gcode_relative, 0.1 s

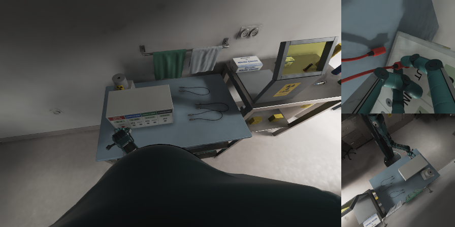R 496 217 53, 77 13 -62, 63 -21 75, 21, tips 0 30 105, 12 7 150, -11 6 149. Base. Camera 94 -16 843, 50 -11 -86, -22 -98 0

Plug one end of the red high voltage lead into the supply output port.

G91 G1 X0.2 Y-0.4 Z-0.4 A-3.8 B0.5 C0.1 S6.5
